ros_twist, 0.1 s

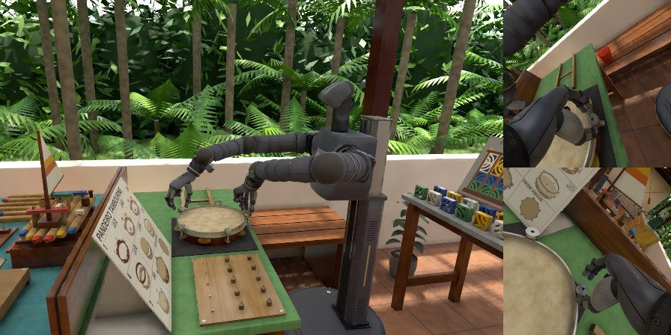R 706 23 76, 4 2 -100, 94 34 4, 36, tips 15 21 124, 23 72 125, 6 72 125, -10 40 66, -22 39 59. L 443 90 77, 1 -4 -100, -28 96 -4, 36, tips 15 -22 124, 24 -72 125, 6 -72 125, -10 -41 66, -22 -40 59. Base. Camera 652 1300 581, -17 -95 -26, -99 17 4

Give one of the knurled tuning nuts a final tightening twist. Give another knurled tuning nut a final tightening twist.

right_twist: {linear: {x: -0.075, y: -0.041, z: 0.056}, angular: {x: -0.04, y: 0.04, z: 0.79}}
right_gripper: {position: 0.038}
right_thumb: {thumb_x: 0.000, thumb_y: 0.000, thumb_z: 0.000}
right_index: {index_x: 0.000, index_y: 0.000, index_z: 0.000}
right_middle: {middle_x: 0.000, middle_y: 0.000, middle_z: 0.000}
right_ring: {ring_x: 0.000, ring_y: 0.000, ring_z: 0.000}
right_little: {little_x: 0.000, little_y: 0.000, little_z: 0.000}
left_twist: {linear: {x: 0.089, y: 0.122, z: 0.059}, angular: {x: 0.01, y: -0.04, z: 0.79}}
left_gripper: {position: 0.037}
left_thumb: {thumb_x: 0.000, thumb_y: 0.000, thumb_z: 0.000}
left_index: {index_x: 0.000, index_y: 0.000, index_z: 0.000}
left_middle: {middle_x: 0.000, middle_y: 0.000, middle_z: 0.000}
left_ring: {ring_x: 0.000, ring_y: 0.000, ring_z: 0.000}
left_little: {little_x: 0.000, little_y: 0.000, little_z: 0.000}
cmd_vel: {linear: {x: 0.000, y: 0.000}, angular: {z: 0.00}}
